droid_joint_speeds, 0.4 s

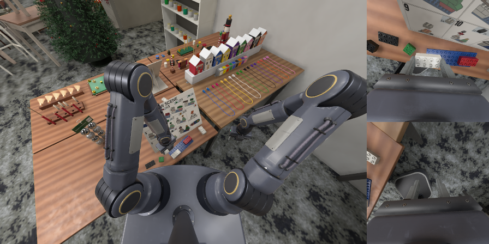R joints 20 35 -5 120 -45 23 30, 357 -325 112, 0 0 -100, -22 -98 0, 42. L joints -32 54 -16 130 -50 7 115, 303 96 91, -1 0 -100, 70 -72 -1, 62. Torso joints 576. Base. Head 0 58. Camera 42 -1 835, 53 0 -85, 0 -100 0

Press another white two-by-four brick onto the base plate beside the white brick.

[0.00, -0.01, 0.01, 0.00, 0.00, 0.01, -0.01, 0.62, -0.08, 0.29, -0.02, -0.20, 0.10, -0.10, 0.03, 0.53, -0.003, 0.000, 0.000, 0.000, 0.00, 0.00]
